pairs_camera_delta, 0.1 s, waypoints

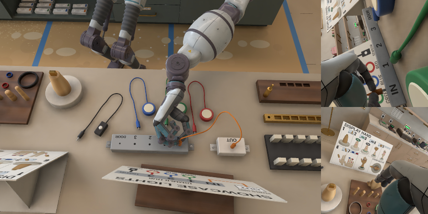R -458 -312 738, 0 48 88, -42 80 -44, 119, tips 21 -14 152, 30 130 154, 6 130 155. L 67 116 801, 50 86 -13, 84 -43 34, 0, tips 25 -44 133, 28 -70 135, 9 -56 78. Camera 820, 0 -48 -88

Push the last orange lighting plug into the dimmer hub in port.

R: position x=+0 y=+0 z=+0 | L: position x=+0 y=+3 z=+5 rotation rx=+0.1 ry=+0.0 rz=+0.0 thumb thumb_x=+1 thumb_y=-7 thumb_z=-3 index index_x=+1 index_y=+9 index_z=-6 middle middle_x=+0 middle_y=+0 middle_z=+1
